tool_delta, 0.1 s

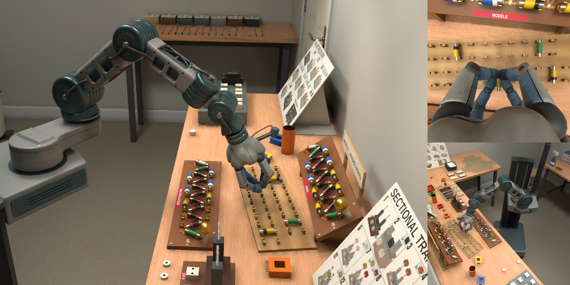R 143 722 1221, 43 90 4, -59 31 -74, 8, tips 0 -10 152, 8 0 151, 0 17 156, -18 0 156. Base. Camera 794, 1 44 90, 100 -1 0

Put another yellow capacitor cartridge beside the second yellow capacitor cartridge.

R501515466486501526492t500513492i479500484m500468478r532500478 B500500500
